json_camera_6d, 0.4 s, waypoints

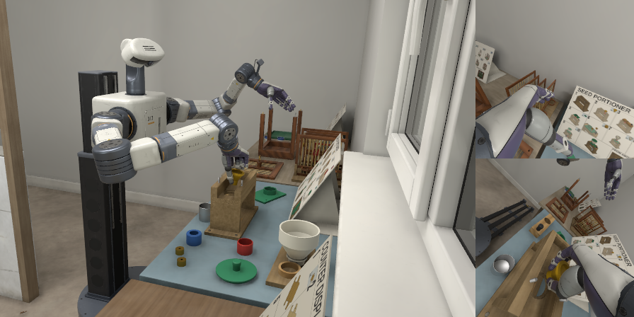R -17 68 1273, 7 96 27, 28 -28 92, 15, tips 15 33 123, 23 60 125, 6 65 126, -10 43 56, -22 42 51. L 189 -223 1636, 31 87 -39, -87 10 -48, 96, tips 15 12 123, 21 -106 124, 4 -106 125, -13 -107 122, -28 -104 102. Base. Camera 585, 5 -96 -28
{"right": {"position": [-0.017, 0.068, 1.273], "rotation": [-0.959, -0.014, 0.284, 0.277, -0.280, 0.919], "gripper": 0.015, "thumb": [0.015, 0.033, 0.123], "index": [0.023, 0.060, 0.125], "middle": [0.006, 0.065, 0.126], "ring": [-0.010, 0.043, 0.056], "little": [-0.022, 0.042, 0.051]}, "left": {"position": [0.189, -0.223, 1.636], "rotation": [0.379, -0.491, -0.784, -0.871, 0.097, -0.482], "gripper": 0.096, "thumb": [0.015, 0.012, 0.123], "index": [0.021, -0.106, 0.124], "middle": [0.004, -0.106, 0.125], "ring": [-0.013, -0.107, 0.122], "little": [-0.028, -0.104, 0.102]}, "base": [0.000, 0.000, 0.000]}

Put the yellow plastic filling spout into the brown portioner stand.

{"right": {"position": [-0.009, 0.067, 1.307], "rotation": [-0.926, 0.170, 0.337, 0.269, -0.328, 0.905], "gripper": 0.000, "thumb": [0.015, 0.042, 0.121], "index": [0.023, 0.058, 0.124], "middle": [0.006, 0.055, 0.121], "ring": [-0.010, 0.042, 0.056], "little": [-0.021, 0.041, 0.052]}, "left": {"position": [0.189, -0.222, 1.636], "rotation": [0.379, -0.491, -0.784, -0.871, 0.097, -0.482], "gripper": 0.096, "thumb": [0.015, 0.012, 0.123], "index": [0.021, -0.106, 0.124], "middle": [0.004, -0.106, 0.125], "ring": [-0.013, -0.107, 0.122], "little": [-0.028, -0.104, 0.102]}, "base": [0.000, 0.000, 0.000]}
